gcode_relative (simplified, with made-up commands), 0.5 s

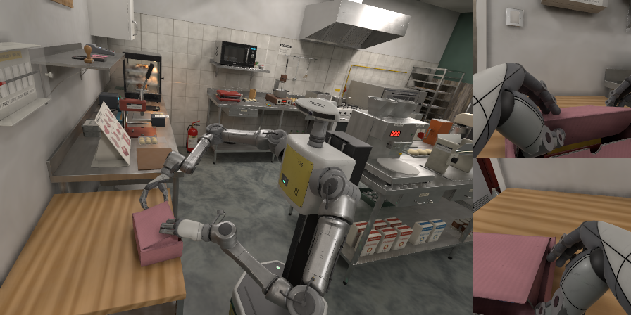R 701 -149 87, -8 58 -81, 100 2 -8, 63, tips 12 11 134, 25 89 136, 7 91 136, -11 91 131. L 645 27 106, 44 -68 -58, -86 -13 -50, 26, tips 16 -32 132, 24 -67 133, 7 -81 135, -11 -88 131. Base. Camera 731 831 785, -33 -85 -40, -94 31 13

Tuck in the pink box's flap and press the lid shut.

T1 G91 G1 X0.0 Y0.0 Z0.0 A0.0 B0.0 C0.0 S63.2
T1 M100 (index) 0.4 1.0 -1.4
T2 G91 G1 X-2.4 Y-0.7 Z14.0 A-2.4 B13.3 C-0.4 S17.3
T2 M100 (thumb) 1.8 7.1 0.6
T2 M100 (index) -0.2 0.7 -1.5
T2 M100 (middle) 1.5 -11.6 0.7
T2 M100 (ring) 1.4 -2.6 -0.1
